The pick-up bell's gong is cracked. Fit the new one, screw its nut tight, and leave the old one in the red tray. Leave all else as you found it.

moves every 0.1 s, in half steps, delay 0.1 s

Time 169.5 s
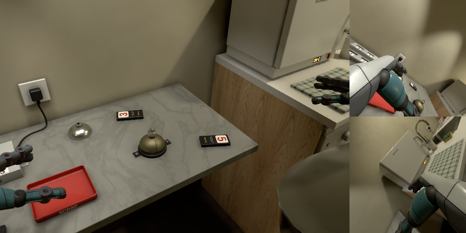C536 R609602430411513545546507589119t521486652i530630654m506630655e708623292 L434606351567523570571506430119t521513652i530370654m506370654e458685233

hold
Ri499500500m500498500
Ri497500500m500476498
Ri494500500m501446482
Ri493500499m502433454
Rm502452448
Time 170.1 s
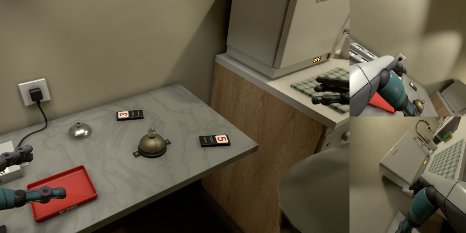C536 R609602430411513545546507589102t521486652i525629653m506589645e708623292 L434606351567523570571506430119t521513652i530370654m506370654e458685233

Rm502479463
hold
Rm501498492
Rm500500494
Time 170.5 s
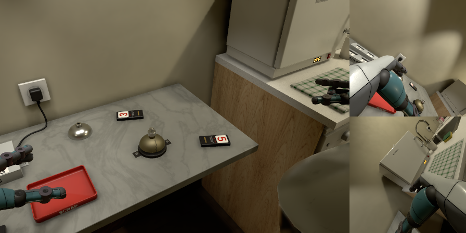C536 R609602430411513545546507589083t521486652i522625654m508555598e708623292 L434606351567523570571506430119t521513652i530370654m506370654e458685233

Li499500500m500502500
Li497500500m500524498
Li494500500m500554482
Li493500499m502566454
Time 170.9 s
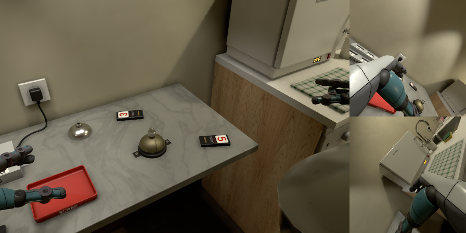C536 R609602430411512545546507589084t521486652i522625654m508555593e708624292 L434606351567523570571506430115t521514652i528371654m506385654e458685233

Lm503548448
Lm502521463
hold
Lm500502492
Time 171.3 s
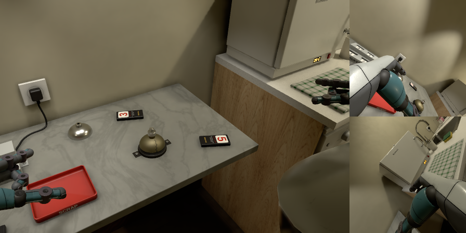C536 R609602430411512545546507589084t521486652i522625654m508555593e708624292 L434606351567523570571506430084t521514652i522374654m508445600e458685233

Ri499499500 Li499501500m500500494
R485500509500498496500t500503501i499496500 L503500501498504508500t500497501i499504500
R463500523497496488500t500507501i500493500 L507498503498512523500t500493501i500507500
R437500539496494479500t500510501i500493499 L506498506496516531500t500490501i500507499
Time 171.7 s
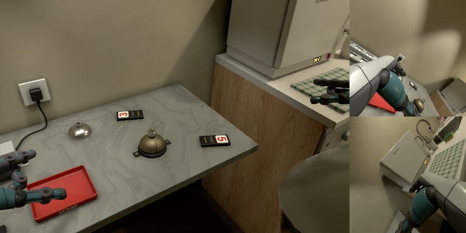C536 R607602431411514544545506589079t521488652i521619656m508555593e709623293 L435606350568526569569508429079t521512652i521381656m508445593e457685233

R422500548496492474500t500511501i500493499e511452632 L506500506495518534500t500489501i500507499
R410498553495490470500t500510500i500493499 L509500506495518534500t500490500i500507499
R404498554494490468500t500510500i500492500 L509498504497518533500t500490500i500508500
R400498555494490468500t500511500i500490500e478430666 L511498503497518533500t500489500i500510500
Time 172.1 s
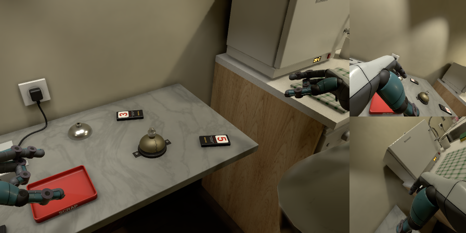C536 R590602440413533537540501592061t522501653i521610655m508555593e711615319 L436607351567545559556521420061t522499653i521390655m508445593e449678233

R397500554493490466500t500511500i500489500e469428663 L509498504496516535500t500489500i500511500
R395498546493490466500t500511500i500489500e452430662 L510500505496516535500t500489500i500511500
R392498539496490467500t500510500i500489500e439442653 L510498505495518534500t500490500i500511500
R389500529496490467500t500510500i501489500e427454648 L510500505495518534500t500490500i501511500
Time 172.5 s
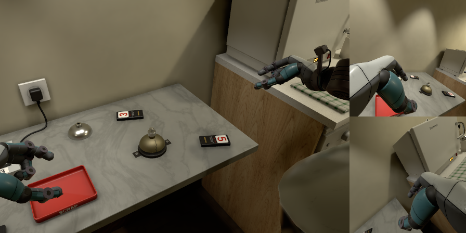C536 R569603451421554529532497595041t522515653i522597655m508555593e704600353 L438607352561562549539531413041t522485653i522403655m508445593e442671234

R385500519496490467500t500509500i501495500e413456641 L510496505497518533500t500491500i501510500e482474504
R384502506494490468500t500510500i501495500 L514502503495518534500t500490500i501505500e472468512
R385502496494490468500t500504499i500493499 L512500504495518534500t500500499i500501500
R387502485493490466500t501520495i503475494m500500497 L512498504495518534500t501488498i502515497m500500498
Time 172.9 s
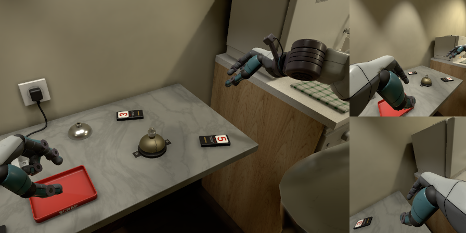C536 R546605454434572521523494597025t521526653i523589655m508555593e687591382 L440608352549578539519535408025t521474653i523413655m508445593e436664236

R388500475496490467500t499500500i500499500m500499500 L512498504497518533500t500499500i500502500m501500500
R389502465496490467500t500500501i500503501m500500501 L514500503497516533500t500497500m500500501
R391502457494490468500t500493502i498513503 L514500503495516534500t500495499i500503499m500500501
R394502450493488466500t500498501e359472580 L514500503495518534500t501477494i503521493m500500497
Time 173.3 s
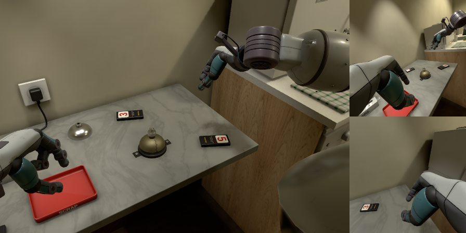C536 R523606448451586513515493599018t521530653i523583654m508554593e663585405 L442609353534589532499534406020t522471653i523416655m509445593e430657239

R396502447495488465500e356474571 L514500503495518534500t499501500i499499500m500501500
R396506447495490465500e350474558 L514502503497518533500t499506502i498490503m500500501
R395504448494490468500e345468546 L514500503498518534500m500500502
R401520451494490468500e355468531 L515504502497518533500i499494501
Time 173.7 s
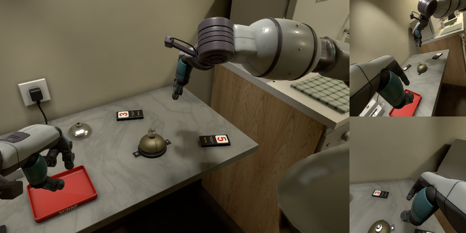C536 R503607437473596506505495600021t521529654i523586655m508555593e632579419 L444609353514596525479528406015t521467653i523418654m509446593e426649242

R411540454494488468500e371460519 L515500502495516534500
R434560466495490470500 L517504504495516534500
R460568480496492474500 L515502505497518533500
R481568493497494483500e461492501 L517504504497518533500
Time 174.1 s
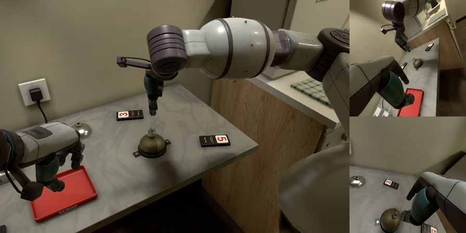C536 R487616428495600501497499600021t521529654i523586655m508555593e605572424 L446610354493597522462518409019t521469653i522415655m509446593e423643244

R494556499e486494500 L515502502495518534500
R500534500e502496499 L513502502497514525500
R503514501500500500500e500502500
R500504500e500500500 L502502499
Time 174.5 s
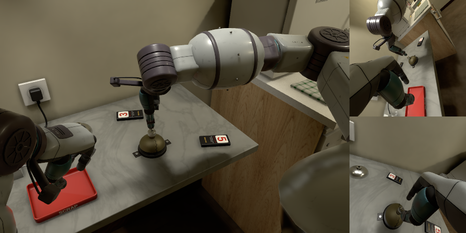C536 R486627427500600500495500600021t521529654i523587655m508555593e600571424 L448611354476595521450506414019t521469653i522415655m509446593e420637247

Re500498500 L498498501500500500500
L500502500
hold
hold
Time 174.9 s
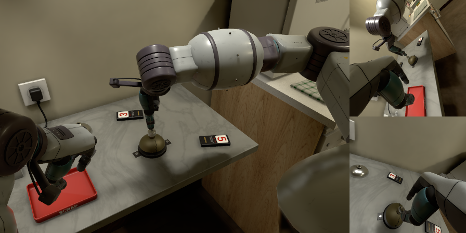C536 R486627427500600500495500600021t521529654i523587655m508555593e600571424 L448610354476595521450506414019t521469653i522415655m509446593e420637247

R501514502
R503534501
R506548501
R506550501
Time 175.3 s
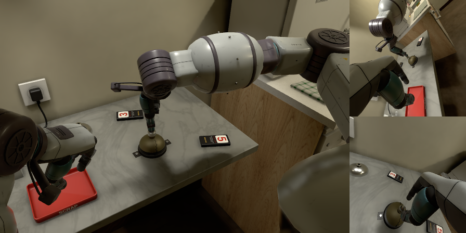C536 R486631427500600500495500600021t521529654i523587655m508555593e600572425 L448610354476595521450506414019t521469653i522415655m509446593e420637247

R503544501
R500534500e504518502
R499522498
hold
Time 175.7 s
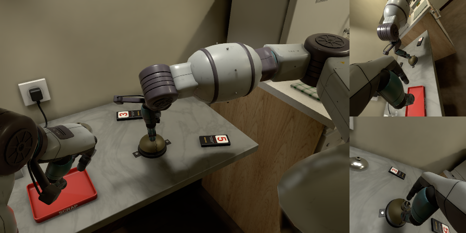C536 R487639428500600500495500600021t521529654i523587655m508555593e600576425 L448610354476595521450506414019t521469653i522415655m509446593e420637247

R500502500
hold
Rt500503500i500499500
R500500500500498500500t500506500i500496500
Rt500507500i500495500
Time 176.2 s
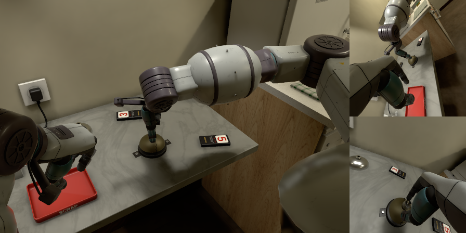C536 R487640427500600500495500600020t521530654i523586655m508555593e600576425 L448610354476595521450506414019t521469653i522415655m509446593e421637247

R500498500500498500500t500506500i500495500
R500498500500498500500t500505500i501495500
R500498500501496502500t500500499i501495500
R500500500501494502500i501495500
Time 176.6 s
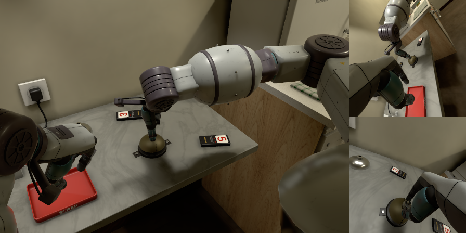C536 R487640427500600500493500600011t521536654i523580655m508555593e601576425 L448610354476595521450506414019t521469653i522415655m509446593e421637247

R500500500500488500500t500506499i500495499m500500499
R500500500500478500500t501514497i501489497m500500496
R500500500500460500500t502516496i502488496
R500500500500444500500t501510498i501493498m500500496e558514495 L502500499
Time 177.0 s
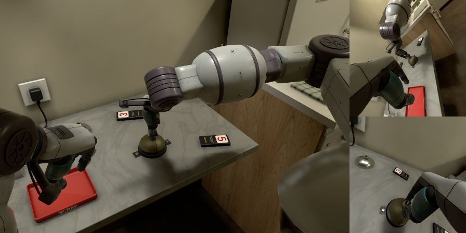C536 R486640427500600501481500598009t521538653i523578655m508555591e604576425 L448610354476595521450506414019t521469653i522415655m509446593e421637247

R499500503498426501500t501509498m500500496
R499500503498410501500t500510497i501490497m500500496
R498498501498408501500t501513496i502487496m500500496e574494487
R498500501499416503500t501515496i502486496m500500496e554476485 Le501500497
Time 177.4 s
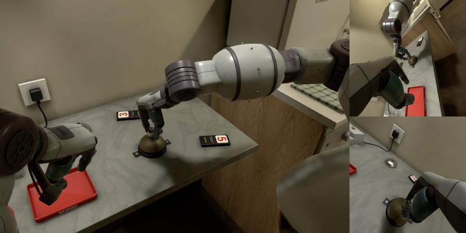C536 R487640427501600500432500573008t522538653i523579655m509555586e617578423 L448610354476595521450506414019t521469653i522415655m509446593e420638247

R497498499499424503500t501516496i503484495m500500496e537464487
R497498499498428501500t502519494i503482494m500500496
R497498499498430501500m500500496
R498500501497432502500m500501497
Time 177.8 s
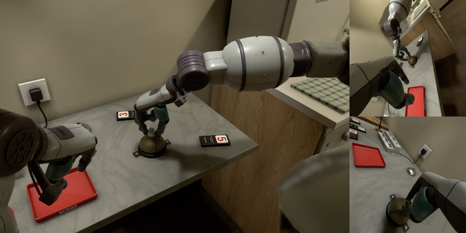C536 R486640427501600501404501527008t521538653i524578655m509555581e625573421 L448610354476595521450506414019t521469653i522415655m509446593e420638247

R499498498498434501500
R499498498497432499500
R498498497497428499500
R498500497500426500500e456516513
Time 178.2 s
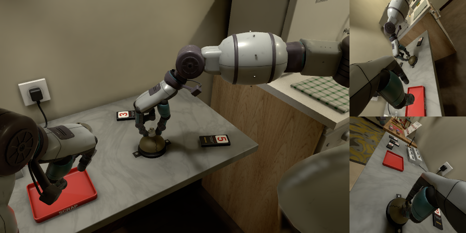C536 R486640428500600500402500479008t521539653i523578654m509556579e623574421 L448610354476595521450506414019t521469653i522415655m509446593e420637247

R498498497500420500500
R498498497499414498500
R498498497499404498500e407512513
R500498496501396497500
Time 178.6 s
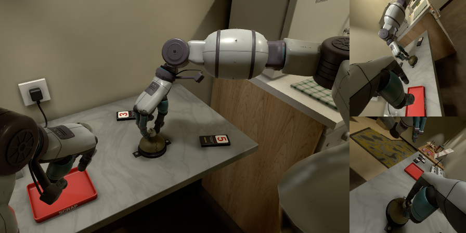C536 R486640428499600500430499428008t521538653i523578654m509556579e612577424 L448610354476595521450506414019t521469653i522415655m509446593e420637247

R500500496501390497500
R500500496502388496500
R501498494502388496500
R501498494504388495500e389478488
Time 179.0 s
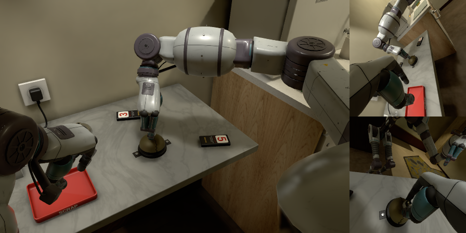C536 R486640427498600500501500400009t522538653i524577654m509556579e590578425 L448611354476595521450506414019t521469653i522415655m509446593e420637247

R501500494504388495500e400454482
R502498496504388495500
R503498498504388495500
R503500498504388495500e457466484
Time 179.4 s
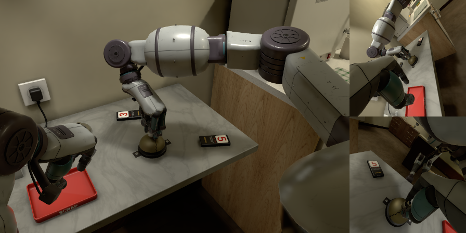C536 R486640427498600499572501431009t523537653i524577654m509556578e572571422 L448610354476595521450506414019t521469653i522415655m509446593e421637247

R503498498505412497500
R503498498505454497500
hold
Rt499519494i502485495
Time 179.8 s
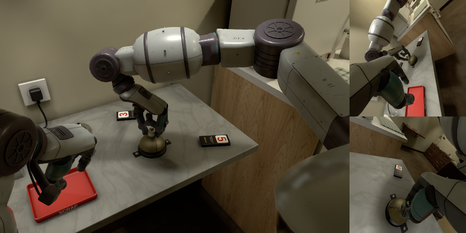C536 R486640427499600499597500474009t524537653i524577654m509556578e566566420 L448610354476595521450506414019t521469653i522415655m509446593e420638247

hold
R500500500500500500500
hold
hold
